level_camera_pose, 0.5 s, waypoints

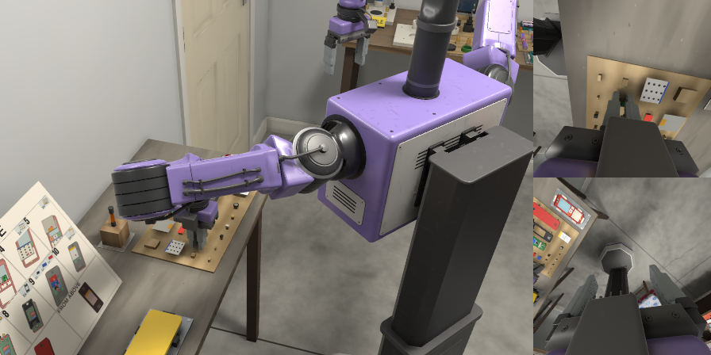R 214 605 1278, 0 100 0, 82 0 57, 94. L -145 933 960, 0 100 0, -96 0 29, 12. Base. Camera 962, 2 61 80, 100 -3 0
R553651570500600500582500557094 L464733490500600500404500529012 B500500500

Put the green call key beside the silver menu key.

R554651570 L465722497500600500404500529010
